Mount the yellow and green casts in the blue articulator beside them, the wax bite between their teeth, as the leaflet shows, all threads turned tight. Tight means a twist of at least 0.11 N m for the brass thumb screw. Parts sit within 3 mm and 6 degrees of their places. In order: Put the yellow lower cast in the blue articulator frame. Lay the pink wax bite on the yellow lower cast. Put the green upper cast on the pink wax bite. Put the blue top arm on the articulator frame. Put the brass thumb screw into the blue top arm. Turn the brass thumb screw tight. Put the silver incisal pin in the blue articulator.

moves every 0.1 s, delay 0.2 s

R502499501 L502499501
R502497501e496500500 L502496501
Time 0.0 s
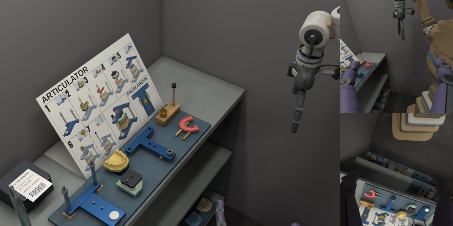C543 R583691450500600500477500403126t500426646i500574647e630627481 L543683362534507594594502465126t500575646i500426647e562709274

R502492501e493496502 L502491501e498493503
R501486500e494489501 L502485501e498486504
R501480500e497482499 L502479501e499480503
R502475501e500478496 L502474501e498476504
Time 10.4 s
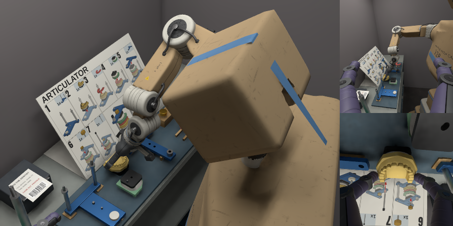C543 R461755464459588525448500415062t500460646i500538647e512657483 L439644345545507589589502455126t500575646i500426647e448671259

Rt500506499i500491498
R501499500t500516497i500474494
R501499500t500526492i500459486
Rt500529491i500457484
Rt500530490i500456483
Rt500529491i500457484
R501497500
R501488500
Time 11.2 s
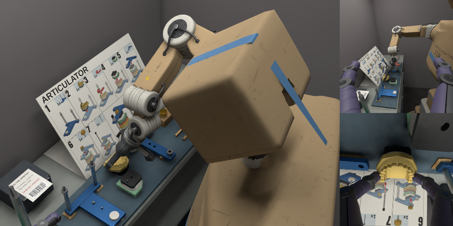C543 R461755464459588525448500415054t500465646i500536646e513658483 L439644345545507589589502455126t500575646i500426647e448671259

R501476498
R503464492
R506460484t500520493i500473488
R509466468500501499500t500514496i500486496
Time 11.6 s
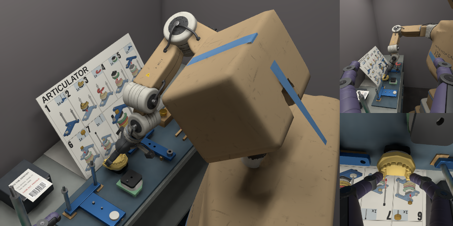C543 R461751464458588525448500415015t500482641i500514641e513655483 L439644345545507589589502455126t500575646i500426647e448671259

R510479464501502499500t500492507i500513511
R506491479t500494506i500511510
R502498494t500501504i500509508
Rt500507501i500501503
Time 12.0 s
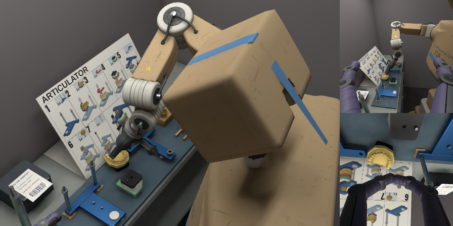C543 R464738453459588525447500415000t500489642i500501639e506646477 L439644345545507589589502455126t500575646i500426647e448671259

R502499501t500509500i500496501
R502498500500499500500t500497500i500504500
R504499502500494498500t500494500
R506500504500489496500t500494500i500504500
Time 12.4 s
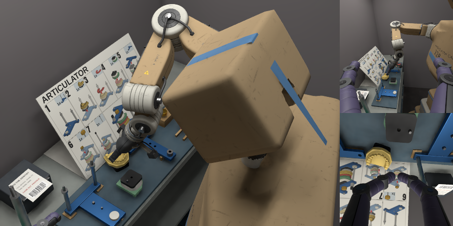C543 R464737452460588526447500415001t500492646i500509647e505646475 L439644345545507589589502455126t500575646i500426647e447671259

R506500505500487495500t500495500i500505500
R506501505500486495500t500495500i500505500
R505502506500486496500t500495500i500506500
R505502505500486496500t500496500i500505500
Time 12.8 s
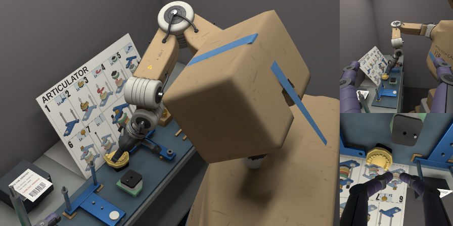C543 R465738453461589521458503409011t500486646i500513647e509646479 L439644345545507589589502455126t500575646i500426647e448671259

R504501505500486496500t500495500i500505500
R504501505500486496500t500495500i500505500
R503502506500485497500t500495500i500505500
R503502506499485497500t500496500i500505500
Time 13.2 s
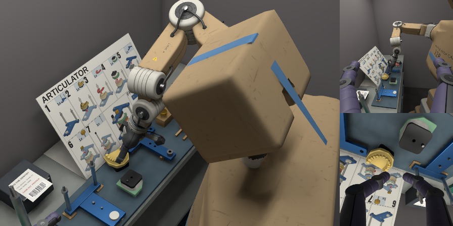C543 R467739454463592514477505403023t500480646i500520647e516647485 L439644345545507589589502455126t500575646i500426647e448671259

R503501506499486497500t500496500i500505500
R503501506500486497500t500495500i500505500
R502502506500485498500t500495500i500505500e510498505
R502502507499485498500t500495500i500505500e510499505
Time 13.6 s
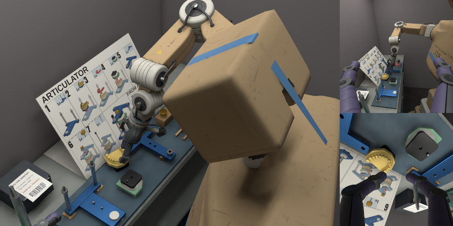C543 R468740457466594506498505400035t500474646i500525647e523648489 L439644345545507589589502455126t500575646i500426647e448671259

R501501507499485498500t500496500i500505500
R500501508499486499500t500496500i500505500
R500502508499486499500t500496500i500505500
R500502508499485499500t500495500i500505500
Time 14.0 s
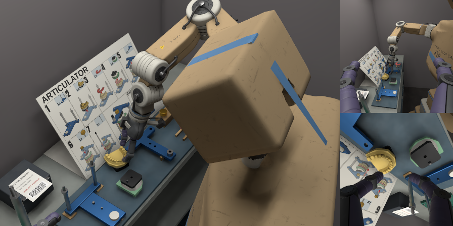C543 R468742459468595498520504402046t500468646i500531647e527648491 L439644345545507589589502455126t500575646i500426647e447671259

R499501509499485500500t500495500i500505500
R498501509499486500500t500495500i500505500
R497502510498486500500t500496500i500505500
R497502510498485500500t500495500i500505500
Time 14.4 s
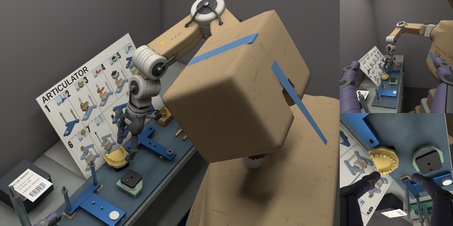C543 R468743463471595490541502409057t500463646i500536647e530649493 L439644345545507589589502455126t500575646i500426647e447671259

R497502510498485501500i500504500
R496501510499486501500t500495500i500505500
R497501510499486501500i500504500
R497501508499487502500
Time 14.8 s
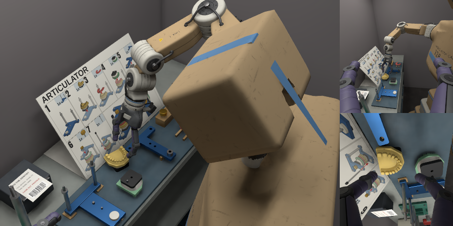C543 R466744467474595481559500419068t500457646i500542647e531650493 L439644345545507589589502455126t500575646i500426647e447671259

R498500504499493501500
R500499501
R501499500500500500500
hold
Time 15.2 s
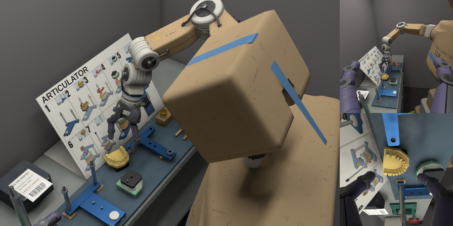C543 R465745470476594475572500430074t500454646i500545647e530651493 L439644345545507589589502455126t500575646i500426647e447671259

R501500499
R500508498
R498517497t500501500i500499500
R498523496
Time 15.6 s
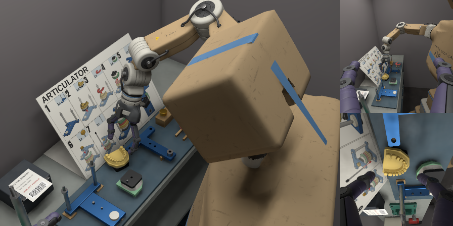C543 R465746470476594475572500430074t500454646i500545647e529651493 L439644345545507589589502455126t500575646i500426647e447671259

R498523496
R498520497t500504500i500493500
R499516498i500496500
R500509498t500504500i500495500
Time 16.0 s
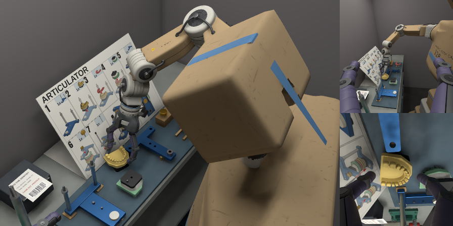C543 R463755469477594475572499431073t500455646i500545647e526656491 L439644345545507589589502455126t500575646i500426647e447671259

Rt500504500i500495500
Rt500505500
Rt500505500i500495500
Rt500501500i500498500
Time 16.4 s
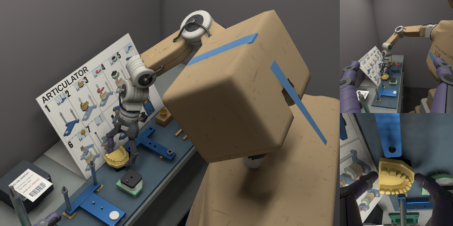C543 R463759468476594475572500430063t500459646i500539647e524659490 L439644345545507589589502455126t500575646i500426647e447671259

Rt500512498i500482497
Rt500523494i500466490
Rt500530491i500457484
hold
Rt500531491i500456483
Rt500530491
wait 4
R502485499
R503471497500499500500
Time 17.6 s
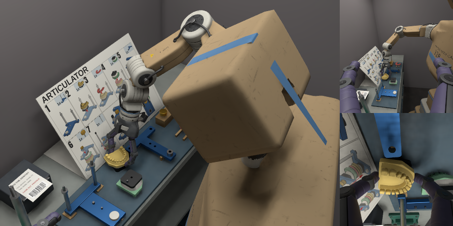C543 R463759468476594475572500430055t500464646i500536647e524659490 L439644345545507589589502455126t500575646i500426647e447671259

R506460488500498500500
R510457476500497500500
R516467461500495500500
R520481448500493500500e495487497
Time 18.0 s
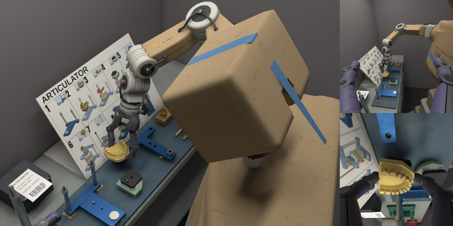C543 R464747465476594475573500432055t500464646i500536647e527653492 L439644345545507589589502455126t500575646i500426647e447671259

R516491440500490500500
R506496439499489499500
R484499447499488499500
R464500457499488500500
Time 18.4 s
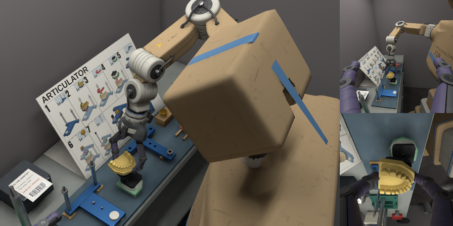C543 R470740443479594473580501440055t500464646i500536647e526648491 L439644345545507589589502455126t500575646i500426647e448671259

R457507470499489500500
R462516481499492500500
R477521491500496501500
R491522498500498501500
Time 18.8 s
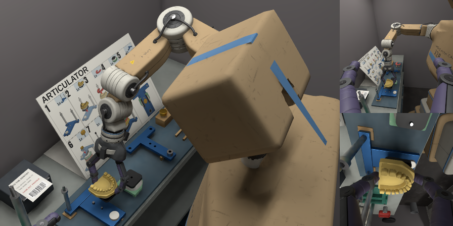C543 R456743427485594469589499454055t500464646i500536647e508650479 L439645345545507589589502455126t500575646i500426647e447671259

R500514501
R502504502
hold
hold
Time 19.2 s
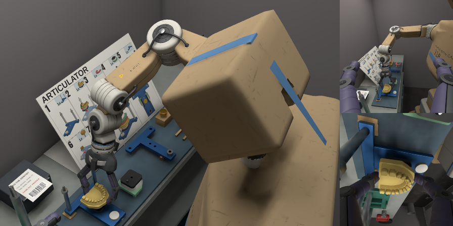C543 R452750425486594468590499457055t500464646i500536647e502656473 L439644345545507589589502455126t500575646i500426647e448671259

hold
hold
R501499501
R501499502
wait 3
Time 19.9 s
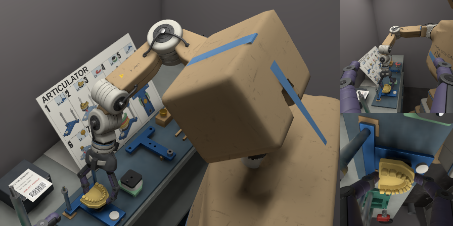C543 R452750425485594469590500457055t500464646i500536647e502656473 L439644345545507589589502455126t500575646i500426647e448671259

R501501500499501501500
R500504500
R501506501
R501506500
R501505500
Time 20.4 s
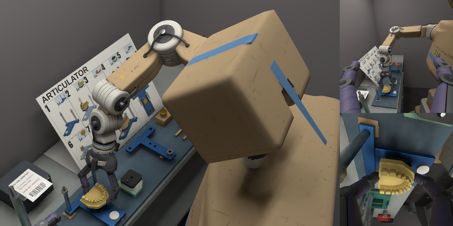C543 R451752426484593468590500456055t500464646i500536647e503657474 L439644345545507589589502455126t500575646i500426647e448671259

R501504500
R502502501
hold
hold
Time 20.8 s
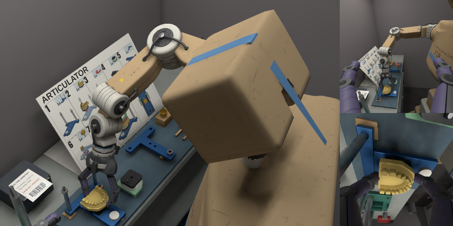C543 R451754426484593468590500456055t500464646i500536647e502659473 L439644345545507589589502455126t500575646i500426647e448671259

Rt500523494i500466489
Rt500508499i500488498
Rt500499500i500501500
Rt500497500i500503500
Rt500495500i500505500
Rt500492500i500509500
R501499500i500507500
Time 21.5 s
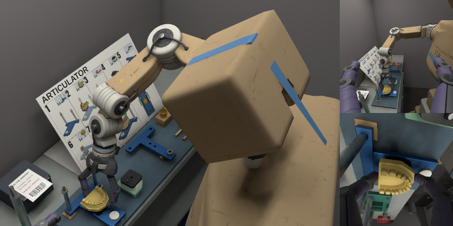C543 R451755426484593468590500456060t500461646i500538647e502659473 L439644345545507589589502455126t500575646i500426647e448671259

Rt500497500i500504500
hold
hold
R502485500
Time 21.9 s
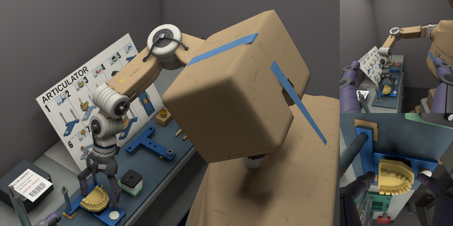C543 R451755426484593468590500456074t500454646i500545647e502659473 L439644345545507589589502455126t500575646i500426647e448671259

R503471502e501480504
R509458507501502498500e506469509
R518454513502504495500t500499500i500501500
R532461523504506491500
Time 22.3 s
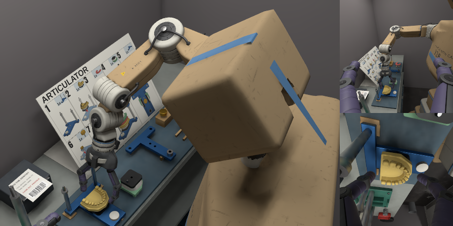C543 R452747426484593468590500456074t500454646i500545647e503655474 L439644345545507589589502455126t500575646i500426647e448671259

R544474532505509488500
R551486537506511487500t500499500i500501500
R553495540508512486500t500499500i500502500
R552499542509512486500e521491512
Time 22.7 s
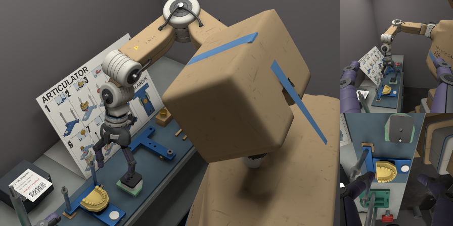C543 R466733436493596475584492446075t500454646i500546647e511643481 L439644345545507589589502455126t500575646i500426647e448671259

R550500544509512486500t500498500e521492511
R547500547510512486500e519496510
R544500549511512486500i500501500e516497508
R540500553511512487500e514498506
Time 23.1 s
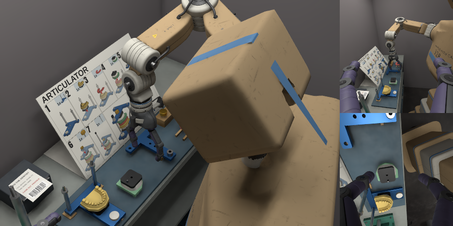C543 R488733454508599486570485431078t500452646i500547647e523639488 L439644345545507589589502455126t500575646i500426647e448671259

R536500555512513487500t500499500i500502500e511499505
R532500557513513488500e505500502
R528500559513512489500t500498500
R526503560514511490500t500499500
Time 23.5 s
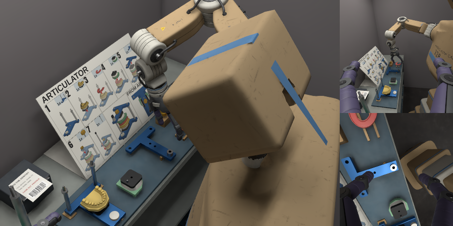C543 R504733477524597498554485417080t500451646i500548647e531639491 L439644345545507589589502455126t500575646i500426647e447671259

R525509558514510490500t500499500i500501500
R521522549512509492500
R516534537510507494500
R510537521
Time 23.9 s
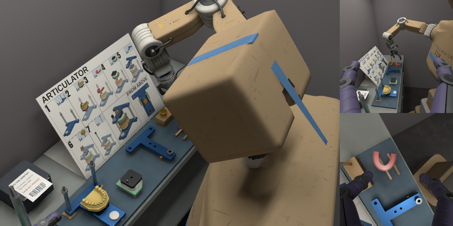C543 R515736501538592510538494408083t500450646i500549647e532641492 L439644345544507589589502455126t500575646i500426647e447671259

R505531509504501499500
R502518503
R501506501
hold
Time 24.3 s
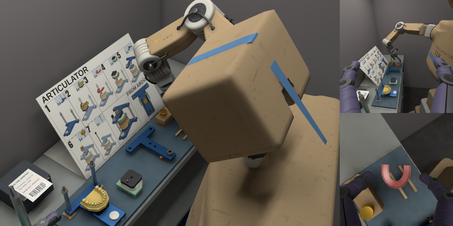C543 R518750509543589514533499406083t500450646i500549647e526650491 L439644345545507589589502455126t500575646i500426647e447671259

hold
R501498499500500500500
hold
R502503499
R504511499
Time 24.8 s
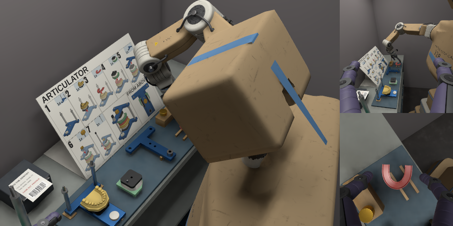C543 R518751509543589515533500406083t500450646i500549647e526651491 L439644345545507589589502455126t500575646i500426647e447671259

R506517500t500501500i500499500
R506519500e497517499
R505517500t500503500i500497500e498517499
R505515501501500500500t500507500i500490500e496515498
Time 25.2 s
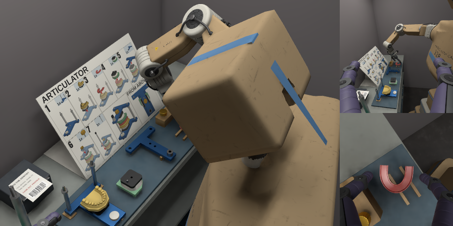C543 R519755509543589514533499406083t500450646i500549647e525654491 L439644345545507589589502455126t500575646i500426647e447671259

R504510500t500504500i500495500e498509498
R502504500i500495500e497504498
Rt500501500i500495500e498503499
hold
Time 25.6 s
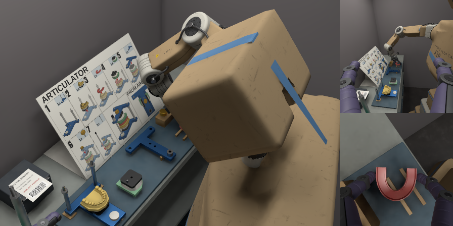C543 R521762509543589515533500406071t500455646i500543647e525660490 L439644345545507589589502455126t500575646i500426647e448671259

Rt500503500i500495500
Rt500502500i500497500
Rt500508500i500490499
Rt500513499i500482497
Rt500515498i500479496
Rt500515498i500478496
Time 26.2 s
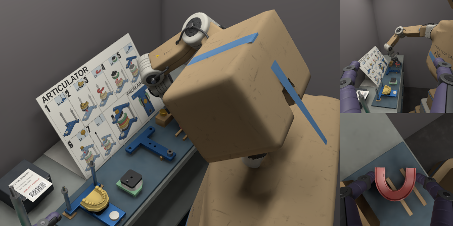C543 R521762509543589515533500406066t500456646i500539647e525660491 L439644345545507589589502455126t500575646i500426647e447671259

Rt500515498
hold
hold
R501498498
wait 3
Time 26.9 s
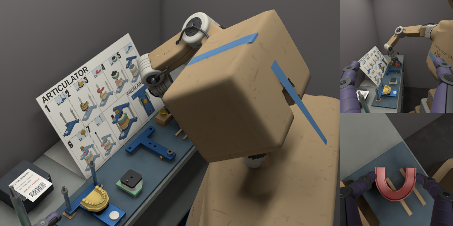C543 R521762509543589515533500406064t500458646i500539647e525660491 L439644345545507589589502455126t500575646i500426647e447671259

R500487498500499500500
R498476495500497500500
R489474484500489500500
R480479473499480500500
R471486462499472500500
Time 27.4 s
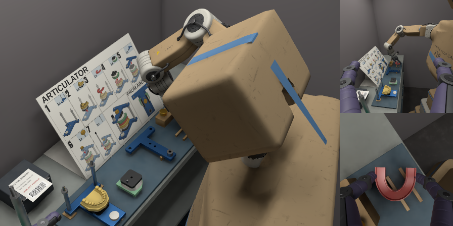C543 R520758508543589516535500406064t500458646i500539647e527657491 L439644345545507589589502455126t500575646i500426647e447671259

R465490455500467500500
R464493453500466499500
R463493452500465500500e461494471
R463494452499464500500e460490464
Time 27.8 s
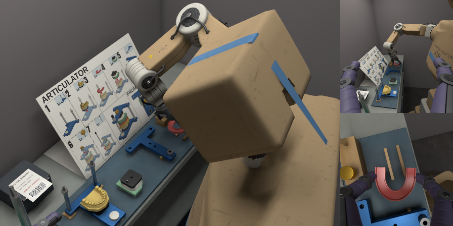C543 R508752495533589530567500426064t500458646i500539647e519652487 L439644345545507589589502455126t500575646i500426647e447671259

R463493453499465500500e462487460
R463493454499466500500e468490461
R464493453499466501500e474494463
R464494454499466501500e478496464
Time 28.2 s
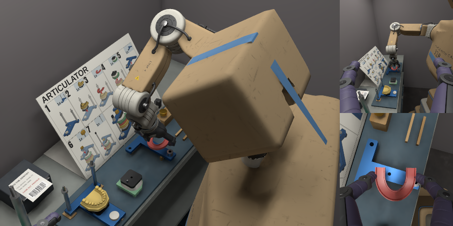C543 R491749475515589543595499469064t500458646i500539647e503648473 L439644345545507589589502455126t500575646i500426647e448671259

R464493454499466501500
R464493455499466501500
R465494455500467501500
R464494454500466501500
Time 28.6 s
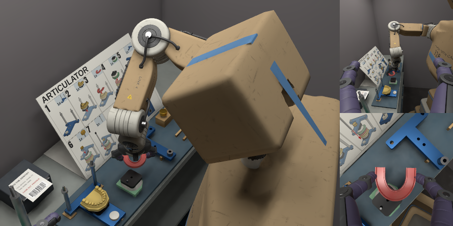C543 R474747455492590544598500519064t500458646i500539647e493645458 L439644345545507589589502455126t500575646i500426647e447671259

R465493455499467501500
R470494461499471501500
R474496467499475501500
R483503478499483501500
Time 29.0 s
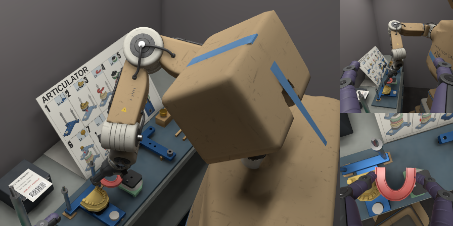C543 R458745436472590535578500563064t500458646i500539647e488644447 L439645344545507589589502455126t500575646i500426647e447671259

R492509488499491501500
R499508496500496500500
R501503500
R501500501499500501500
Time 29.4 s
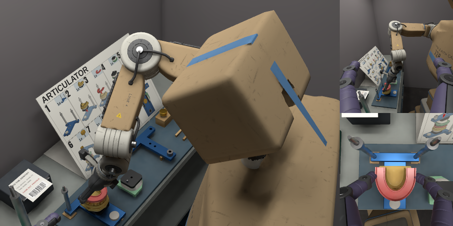C543 R449746425464590526559500581064t500458646i500539647e487645443 L439644345545507589589502455126t500575646i500426647e447671259

hold
R502498501
hold
R501499501
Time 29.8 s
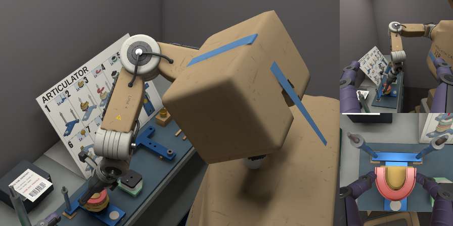C543 R449747425463590525558501581064t500458646i500539647e487646443 L439644345545507589589502455126t500575646i500426647e447671259

R501502501
R501505502
R502506501
R502506501
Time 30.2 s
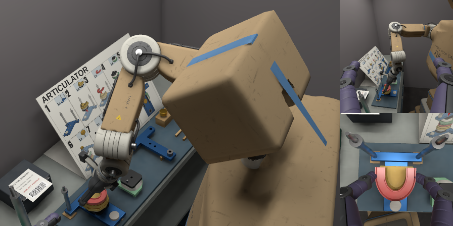C543 R449748425463590525558501581064t500458646i500539647e487646444 L439644345545507589589502455126t500575646i500426647e447671259

hold
R501501501
hold
hold
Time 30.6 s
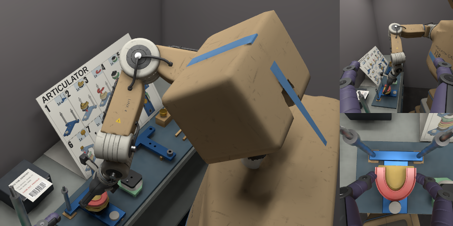C543 R449750425463590525558501581064t500458646i500539647e487648443 L439644345545507589589502455126t500575646i500426647e447671259

R501499501500500499500t500511499i500483498
Rt500504500i500494500
Rt500499500i500501500
Rt500497500i500503500
Rt500495500i500505500
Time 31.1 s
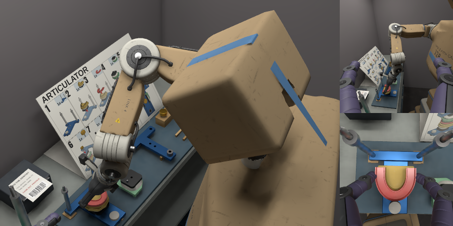C543 R449750426464590525558500581065t500457646i500539647e487648443 L439644345545507589589502455126t500575646i500426647e447671259

Rt500492500i500510500
Rt500495500i500508500
Rt500498500i500505500
Rt500501500
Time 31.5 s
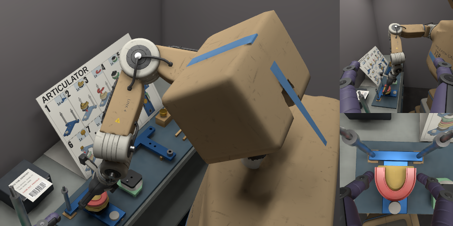C543 R449750426464590525558500581079t500450646i500546647e487649443 L439644345545507589589502455126t500575646i500426647e447671259

hold
hold
R502499501
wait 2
R501498501
hold
R502491501500501501500
R504480501499502501500
R511472502494507501500t500502500i500497500
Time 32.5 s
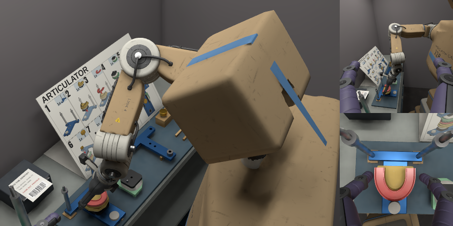C543 R449750426464590525558500581082t500450646i500549647e487648444 L439644345545507589589502455126t500575646i500426647e447671259

R522470503486515502500t500507500i500490500
R531477505480522503500t500502500i500498500
R537488506476527502500t500507500i500491500
R537496507474530500500t500498500i500499500
